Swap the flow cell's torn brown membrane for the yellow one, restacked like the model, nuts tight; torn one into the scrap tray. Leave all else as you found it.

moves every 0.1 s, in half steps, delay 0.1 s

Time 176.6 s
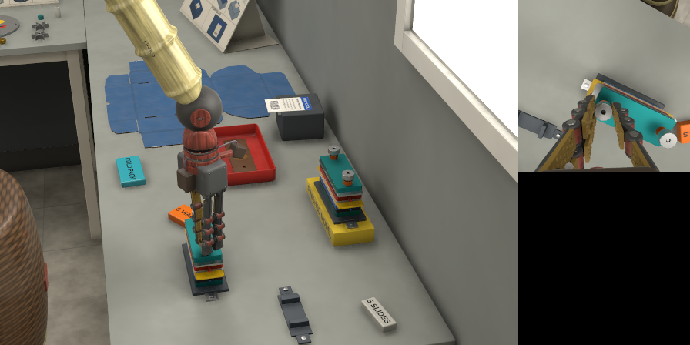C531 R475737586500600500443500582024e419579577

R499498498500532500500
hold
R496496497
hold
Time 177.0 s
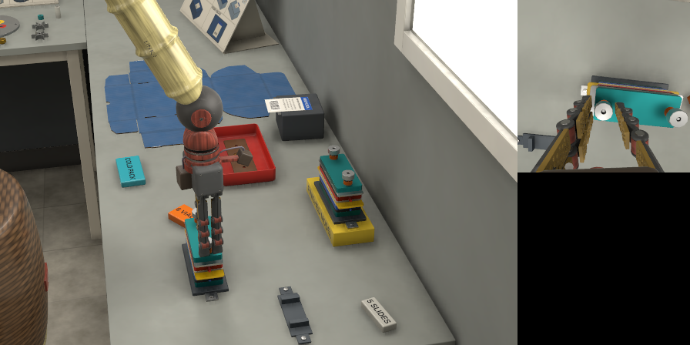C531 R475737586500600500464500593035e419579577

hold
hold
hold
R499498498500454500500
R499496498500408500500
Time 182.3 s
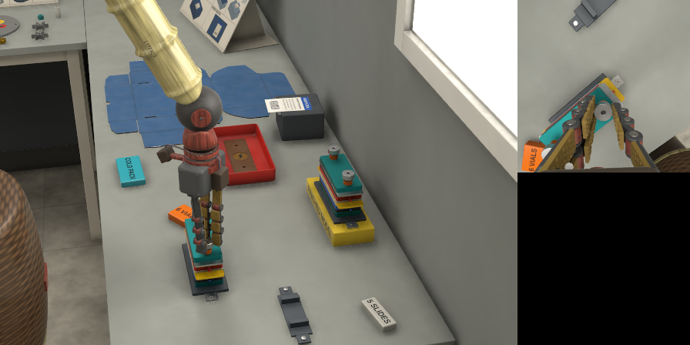C531 R474737586499600499447499415024e419579577

R500496500501620497500
R500496500501620497500
R500496500502620499500
R499496498501620497500
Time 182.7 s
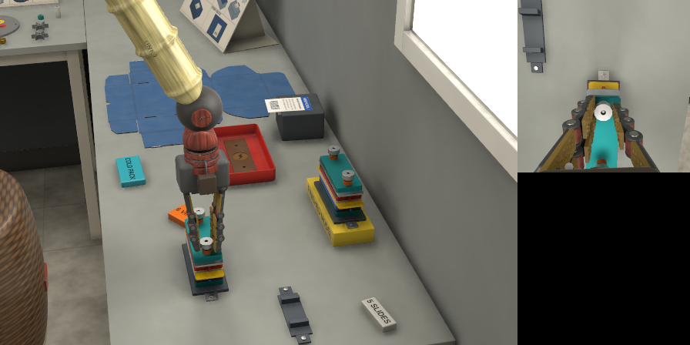C531 R474737586499600499402499483024e419579578

R499496498501620497500
R499496498501620497511
R499496498501620497500
R499496498501614497500
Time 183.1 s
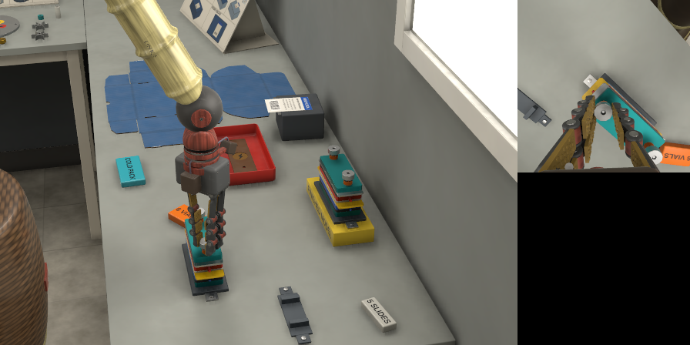C531 R474737586499600500421500561024e419579577

R499496498502574499500
R499498498500530500500
hold
R497498499500500500500
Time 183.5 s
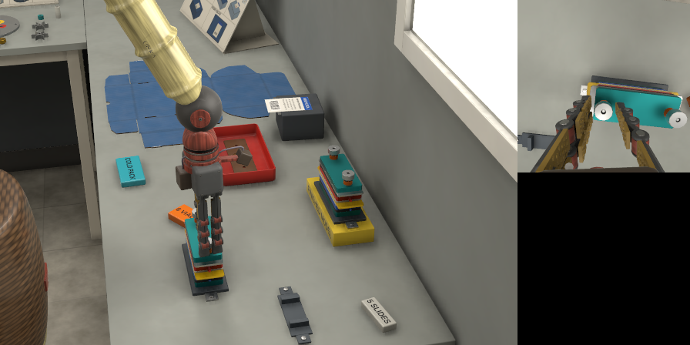C531 R475737586500600500464500593036e419579577

hold
hold
hold
R499496498500454500500
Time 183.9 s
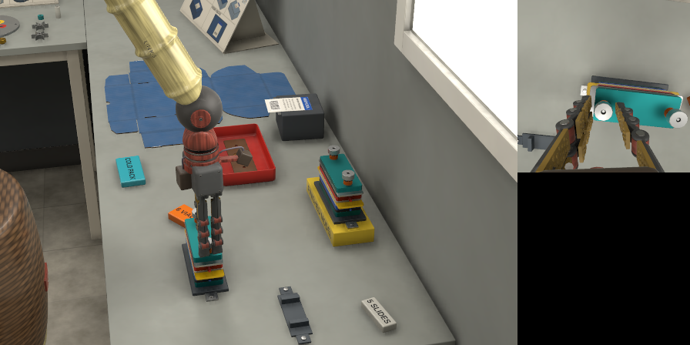C531 R475737586500600500464500593036e419579577

R499496498500408500500
R499498498499382498500
R496498497499380498500
R496498497500380500500
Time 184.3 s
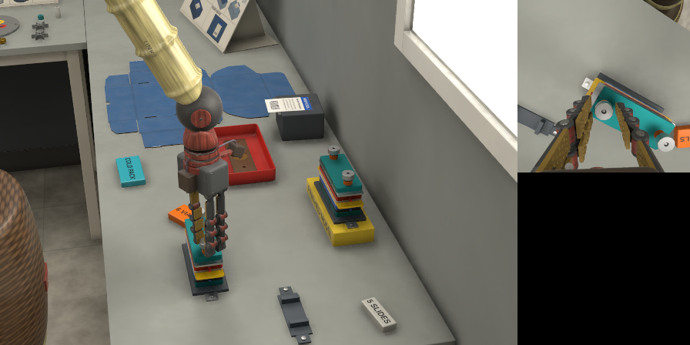C531 R475737586500600500423500564035e419579577

R499496498498380501500
R499496498498380501500
R499496498500380500500
R496498497500380500500
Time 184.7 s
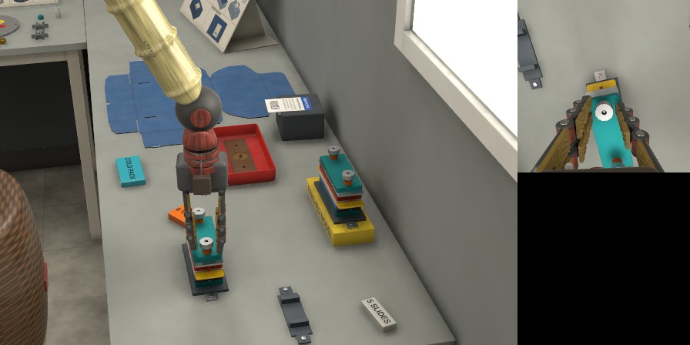C531 R475737586500600499401500486035e418579578

R498498496500380500500
R497498499500380500500
R499496498500380500500
R499496498500380500500
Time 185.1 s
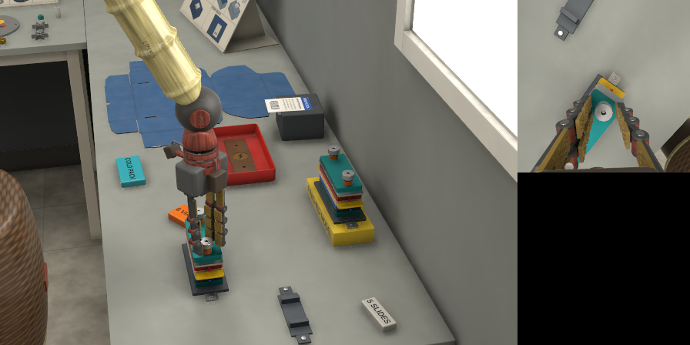C531 R475737586500600500444500417035e419579577

R499496498499380498500
R497498499499380498500
R497498499497380499500
R499498498498380501500
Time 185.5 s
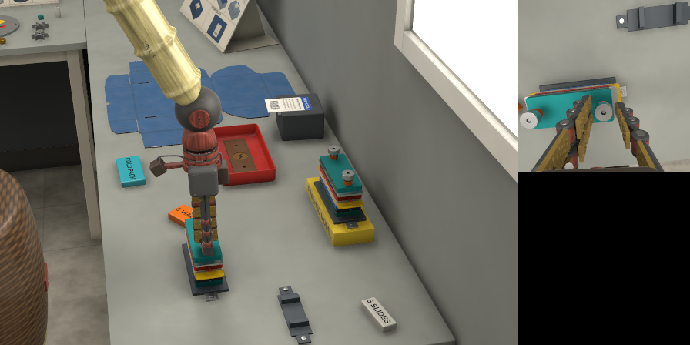C531 R475737586500600500534500406035e418579577

R499496498498380501500
R499496498500382500500
R497496499500382500500
R496498497500380500500
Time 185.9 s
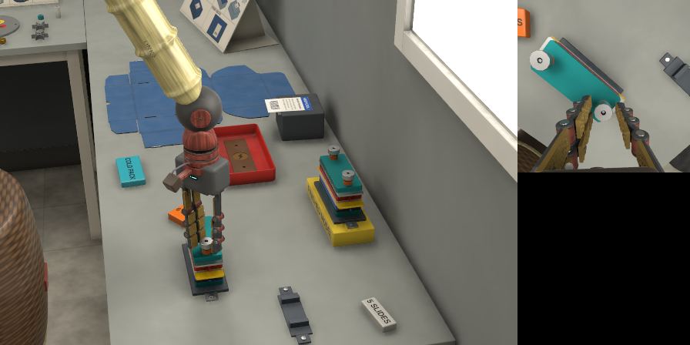C531 R475737586500600500588500452035e418579577

R497498499500380500500
R499498498499380498500
R499496498499380498500
R497496499500380500500
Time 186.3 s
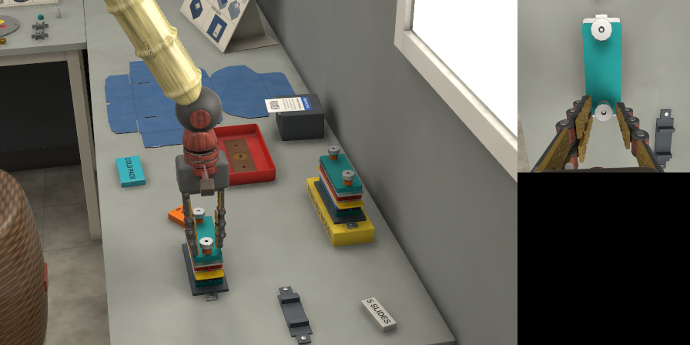C531 R475737586500600500594500533035e419579577

R499496498498380501484
R499498498500380500500
R499498498500388500500
R496496497500426500500
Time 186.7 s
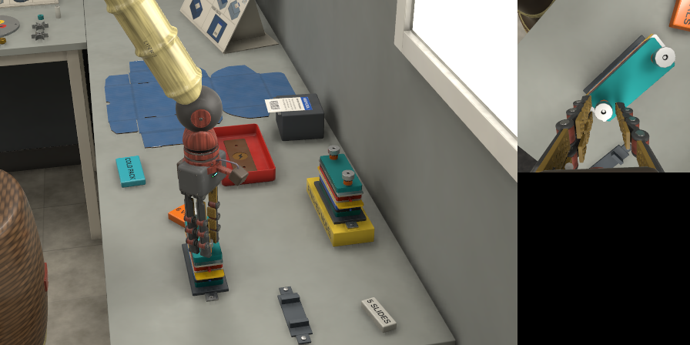C531 R475737586500600500539500592035e419579577

R497496499499476498500
R497496499500542500500
R496496497500590500500
R496496497502616499494
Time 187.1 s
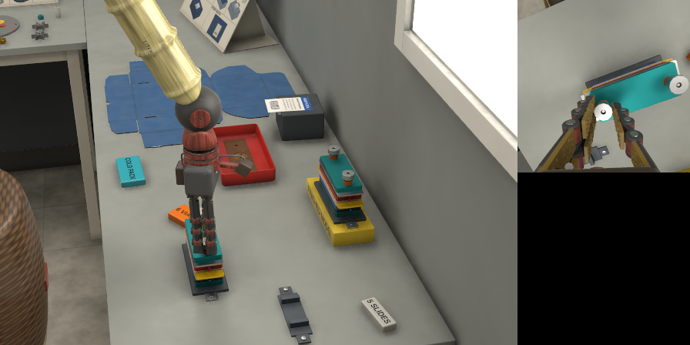C531 R475737586500600500518500598025e418579577

R496496497502620499500
R497496499502620499500
R497496499503620501500
R497496499503620501500
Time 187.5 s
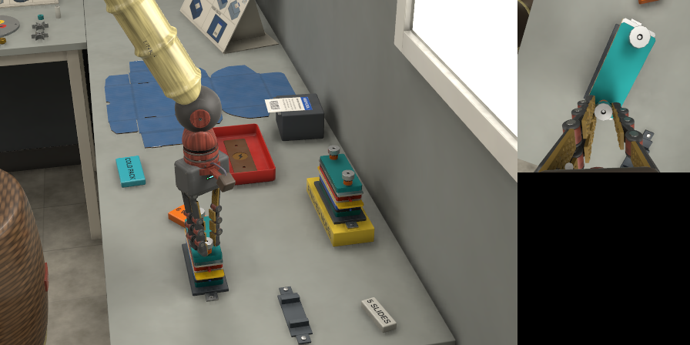C531 R475737586500600500584500555024e418579577

R497496499502620499500
R497496499502620499500
R497496499502620499500
R498496501502620499500
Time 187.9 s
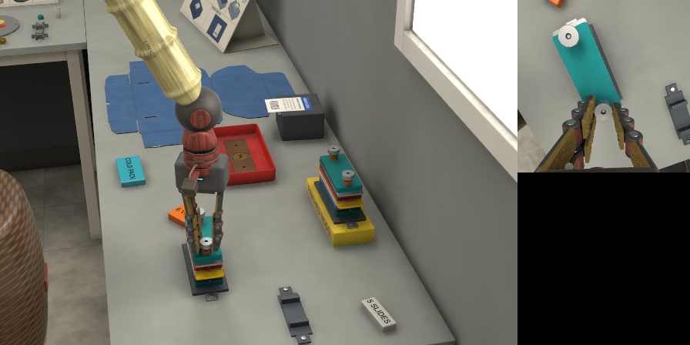C531 R475737586500600500597500475024e418579577

R500496500502620499500
R500496500502620499500
R500496500502620499500
R500496500502620499500
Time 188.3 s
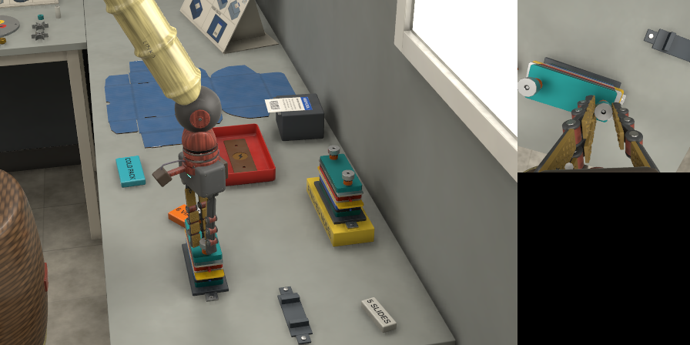C531 R474737586500600500546500411024e419579577

R500496500502620499500
R500496500502620499500
R502496499502620499500
R501496497502620499500
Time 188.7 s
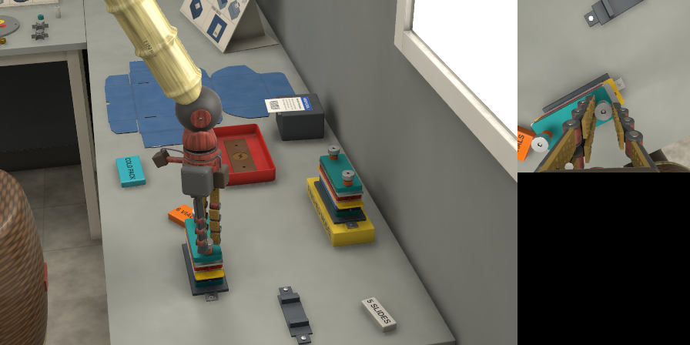C531 R474737586499600499465499406024e419579578

R501496497501620497500
R501496497501620497500
R501496497501620497500
R501496497501620497500
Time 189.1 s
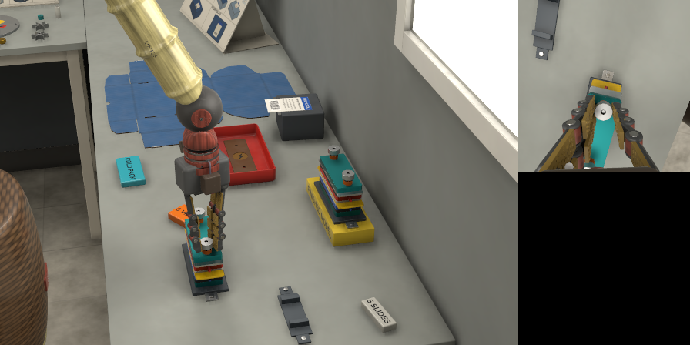C531 R474737586499600499407499463024e419579578

R501496497501620497500
R500496496501620497500
R498496496501620497510
R498496496501620497500
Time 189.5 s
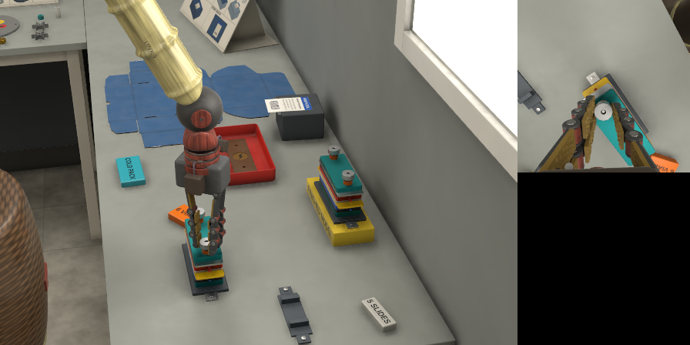C531 R475737586499600500410499544024e419579577

R498496496500612500500
R498496496500574500500
R499498498500532500500
R497498499
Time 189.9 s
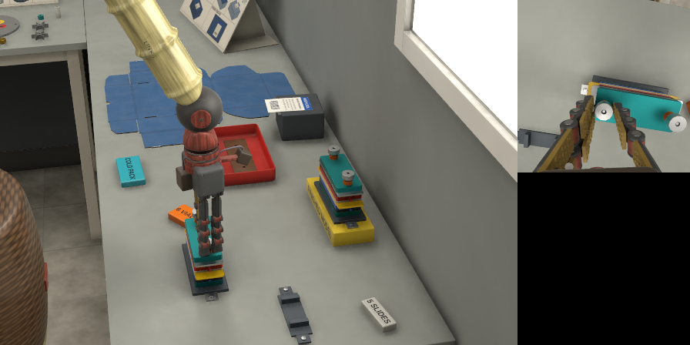C531 R475737586499600500461500592032e419579577

hold
hold
hold
hold
R499498498500454500500
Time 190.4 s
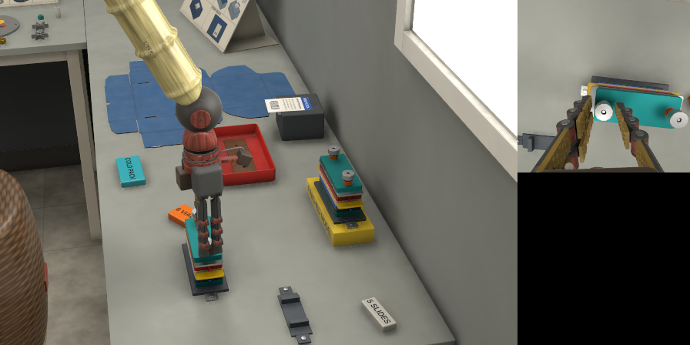C531 R475737586500600500464500593035e419579577

R499498498500406500500
R499496498500382500500
R497496499499380498500
R497496499499380498500
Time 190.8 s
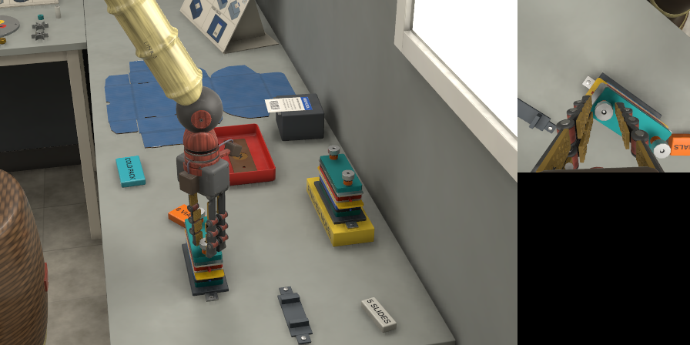C531 R475737586500600500417500556034e419579577

R496498497500380500500
R498498496498380501500
R499498498498380501500
R499496498500380500500
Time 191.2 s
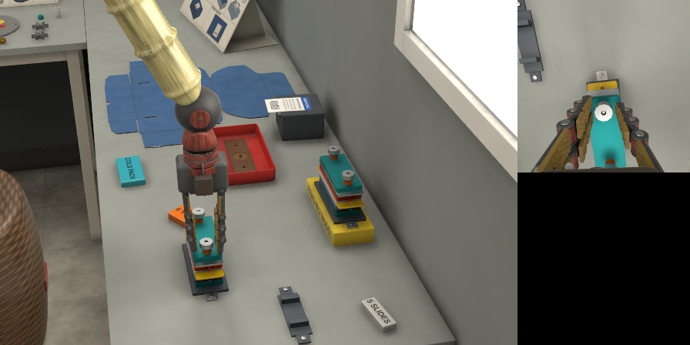C531 R475737586500600499403500475034e419579577

R499496498500380500500
R498496496500380500500
R497498499500380500500
R497498499500382500500
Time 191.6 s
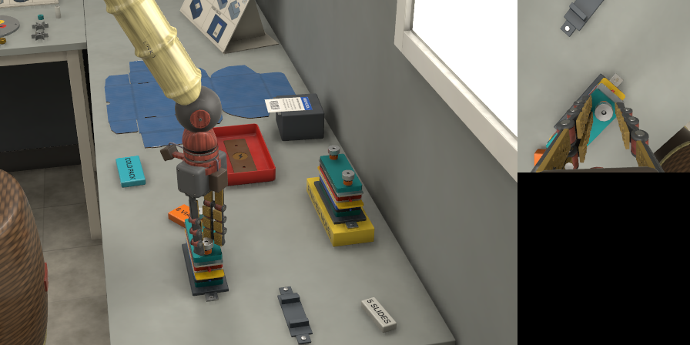C531 R475737586500600500463500407034e419579577

R497498499500382500500
R499496498497380499500
R499496498497380499500
R499496498500380500500
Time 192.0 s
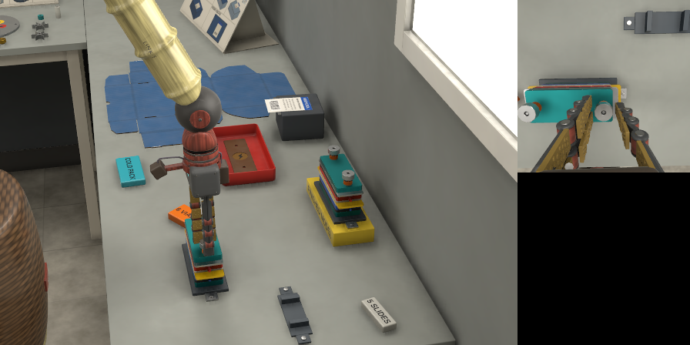C531 R475737586500600500534500406034e419579577

R499498498500380500500
R499498498500380500500
R497498499500380500500
R497496499500380500500
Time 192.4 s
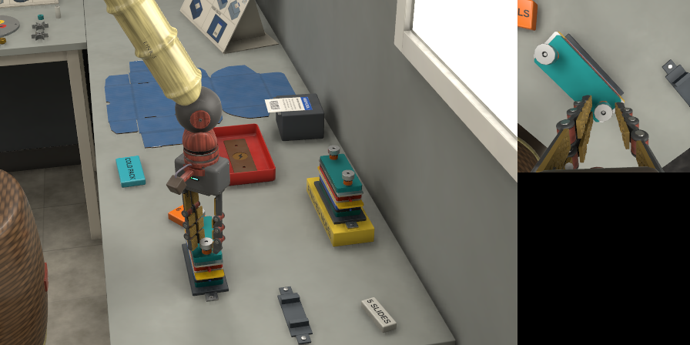C531 R475737586500600500592500462034e419579577

R498496496499380498500
R498496496499380498500
R497498499497380499500
R497498499498380501500
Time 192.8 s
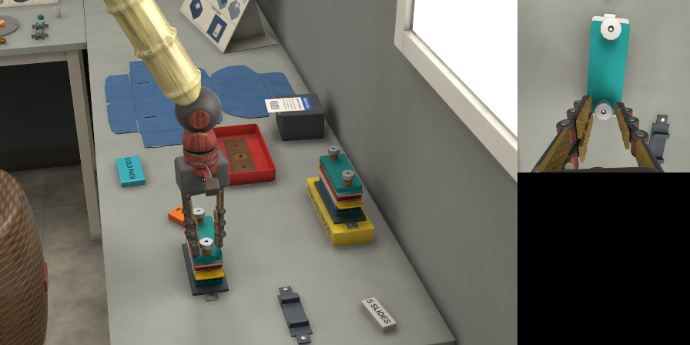C531 R475737586500600500590500543034e419579577

R497498499500380500482
R499496498500380500500
R499496498500388500500
R499496498500426500500
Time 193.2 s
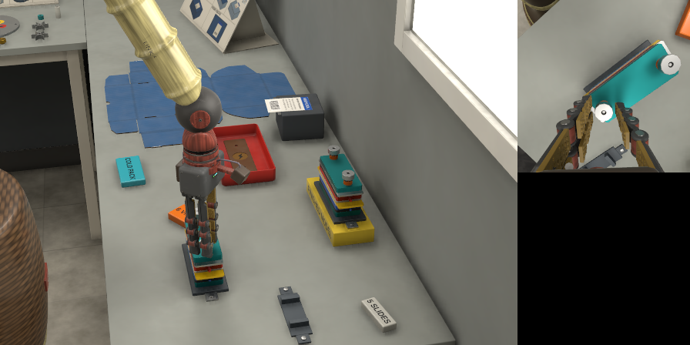C531 R475737586500600500529500596034e419579577

R499498498500478500500
R497498499500542500500
R497498499500590500500
R497498499502614499500
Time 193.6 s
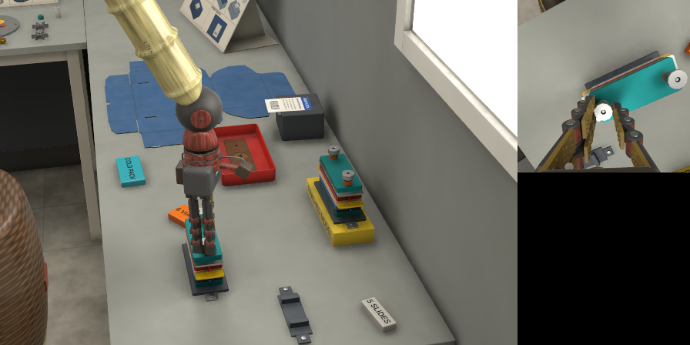C531 R475737586500600500527500596025e419579577

R497498499502620499500
R497498499502620499500
R497498499502620499490
R497498499502620499500
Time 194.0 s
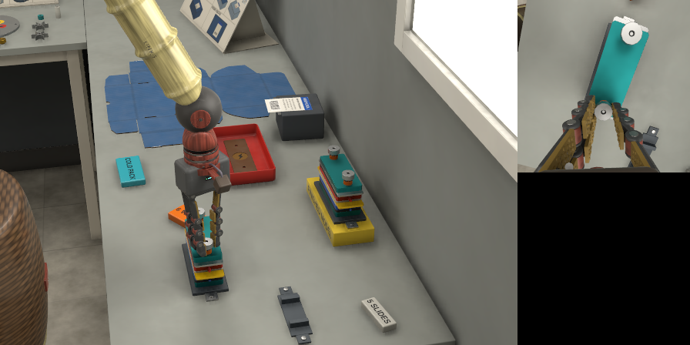C531 R475737586500600500589500546024e419579577

R497498499502620499500
R497498499502620499500
R497498499502620499500
R499498498502622499500
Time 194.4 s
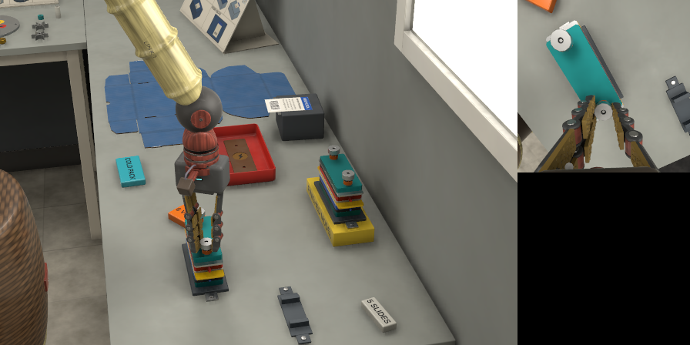C531 R475737586500600499594500465024e419579577

R500498500502622499500
R500498500502620499500
R500498500502620499500
R500498500501620497500
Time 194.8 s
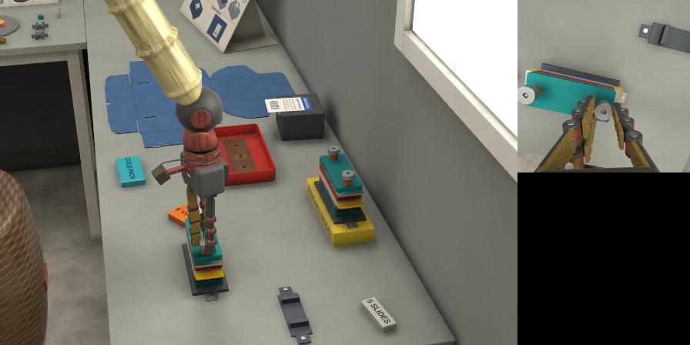C531 R474737586499600499537500407024e419579577

R500498500501620497500
R499498498501620497500
R499498498502622499500
R499498498502622499500
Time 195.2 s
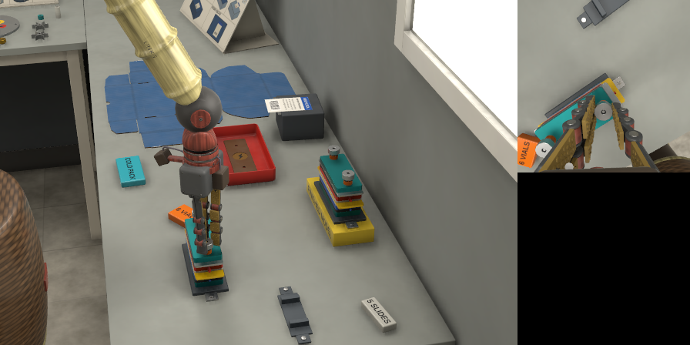C531 R474737586499600499456499410024e419579578

R501496497502622499500
R501496497501620497500
R501498497501620497500
R501498497501622497500
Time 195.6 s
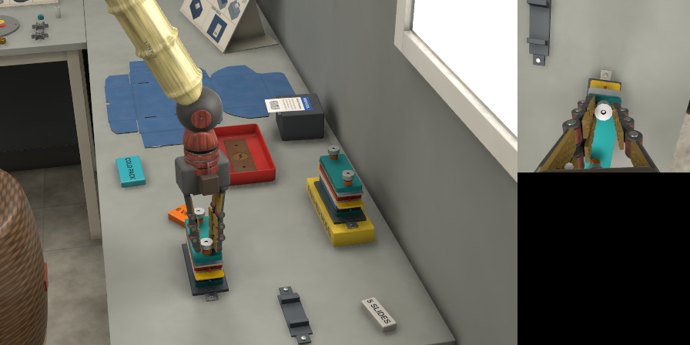C531 R474737586499600499404499472024e419579577

R499498498501622497500
R499496498502622499500
R498496496502622499500
R498496496502622499500
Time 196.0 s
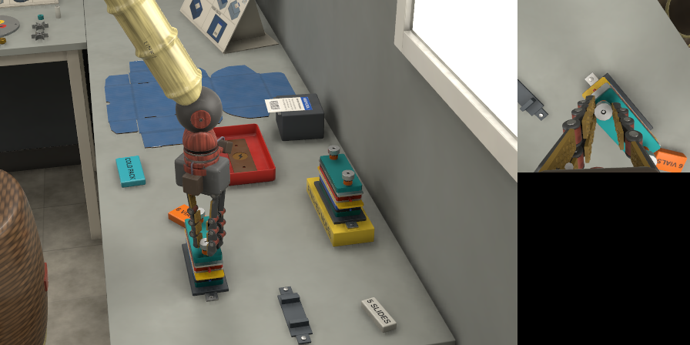C531 R475737586500600500415500552024e419579577

R498496496500614500500
R498496496500576500500
hold
hold
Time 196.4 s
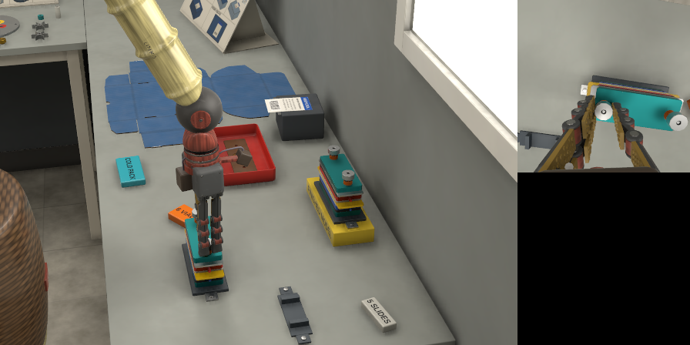C531 R475737586500600500462500592025e419579577

R496498497500504500500
hold
hold
R496498497500504500520
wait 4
R499496498
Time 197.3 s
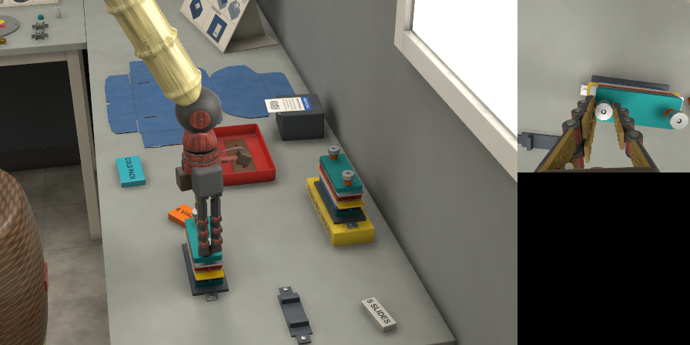C531 R475737586500600500463500593026e419579577

hold
R500496500500500500500
R497492499
R497480499
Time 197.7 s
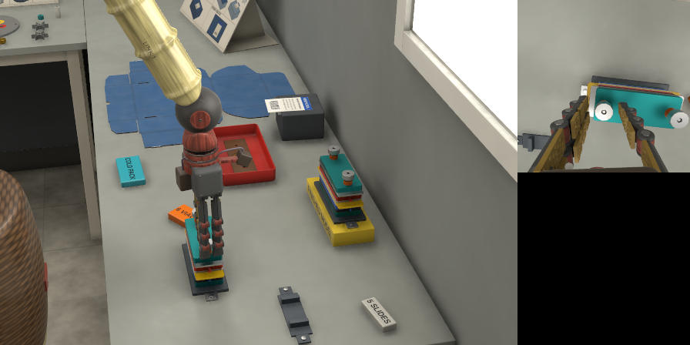C531 R475737586500600500464500593045e419579577

R496460497500500500535
R496438497
R488420497
R471412494
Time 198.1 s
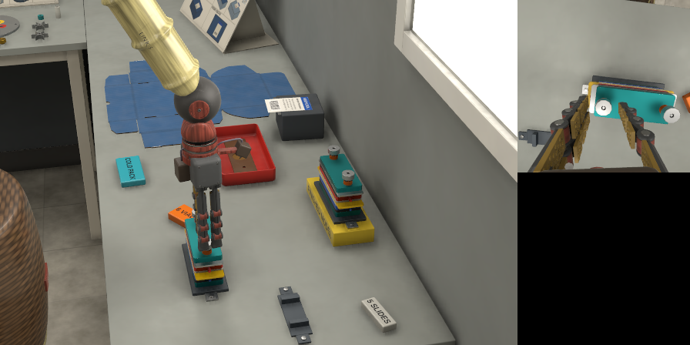C531 R474731586500600500464500593045e414575577

R452418492
R447432490
R449452491
R458468491
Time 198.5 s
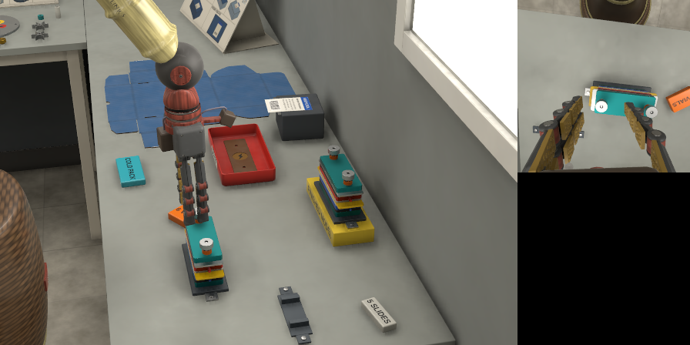C531 R467715585501600500464500593067e399565574

R471480494
R482486495
R489492496
R495494498
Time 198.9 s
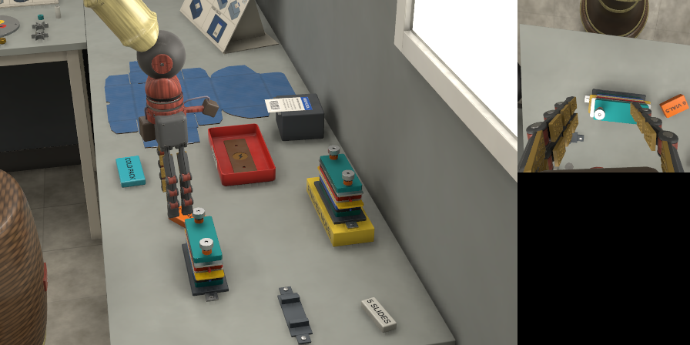C531 R460710584500600500464500593080e392562573

R496496497
hold
hold
R497496499
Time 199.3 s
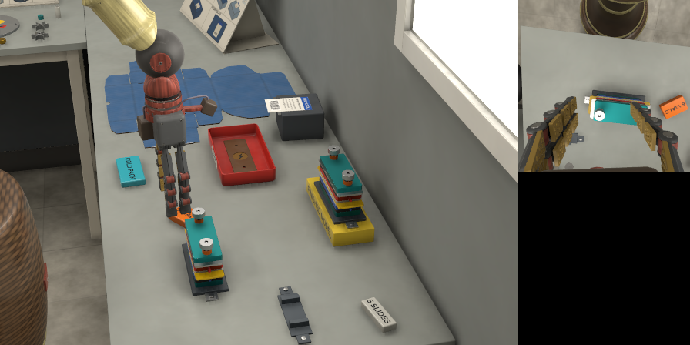C531 R460710584500600500464500593080e391561573

hold
hold
hold
hold
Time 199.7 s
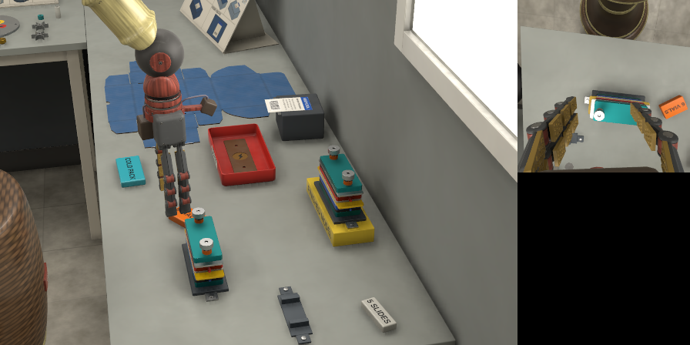C531 R460710584500600500464500593079e391561573

done
